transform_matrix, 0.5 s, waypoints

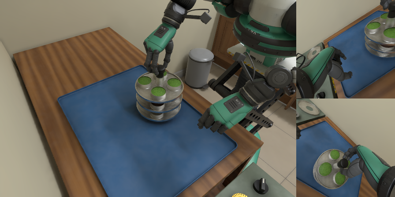R 531 -12 1026, -2 -1 -100, 96 27 -2, 34, tips 15 22 125, 24 71 125, 6 71 125, -10 41 57, -22 40 52. L 471 202 935, -1 -25 -97, -100 0 1, 31, tips 15 -15 124, 15 -79 125, 6 -43 74, -9 -40 66, -21 -39 60. Camera 814 461 1410, -32 -64 -69, -89 45 -1
right matrix: -0.266 0.964 -0.016 0.531 0.964 0.265 -0.011 -0.012 -0.006 -0.018 -1.000 1.026; gripper: 0.034; thumb: 0.015 0.022 0.125; index: 0.024 0.071 0.125; middle: 0.006 0.071 0.125; ring: -0.010 0.041 0.057; little: -0.022 0.040 0.052
left matrix: 0.003 -1.000 -0.013 0.471 -0.967 0.000 -0.254 0.202 0.254 0.014 -0.967 0.935; gripper: 0.031; thumb: 0.015 -0.015 0.124; index: 0.015 -0.079 0.125; middle: 0.006 -0.043 0.074; ring: -0.009 -0.040 0.066; little: -0.021 -0.039 0.060

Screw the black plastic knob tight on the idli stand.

right matrix: -0.974 0.227 -0.015 0.531 0.227 0.974 -0.011 -0.011 0.012 -0.014 -1.000 1.026; gripper: 0.042; thumb: 0.015 0.018 0.125; index: 0.024 0.075 0.125; middle: 0.006 0.075 0.125; ring: -0.010 0.040 0.063; little: -0.022 0.039 0.058
left matrix: 0.004 -1.000 -0.014 0.471 -0.967 0.000 -0.253 0.202 0.253 0.014 -0.967 0.935; gripper: 0.032; little: -0.022 -0.039 0.059
